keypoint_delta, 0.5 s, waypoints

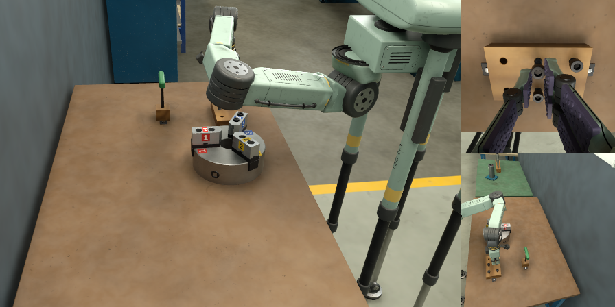R 5 641 1301, 0 100 0, -17 0 99, 14. Base. Camera 1544, 3 55 83, 100 -5 0

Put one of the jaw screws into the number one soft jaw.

R491400449499500504500500495 B500500500
